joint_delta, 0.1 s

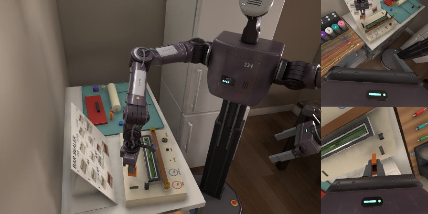R joints 93 34 -113 68 -71 10 15, 582 -263 1014, -1 0 -100, 94 35 0, 12. L joints 138 66 -126 103 -63 53 49, 469 218 1288, -2 -67 -74, -100 3 0, 110. Torso joints 879. Base. Camera 1181 124 1830, -75 -35 -57, -46 89 6

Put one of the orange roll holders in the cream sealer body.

R502458482463514517394496 L500501500501500500500500 B500500500
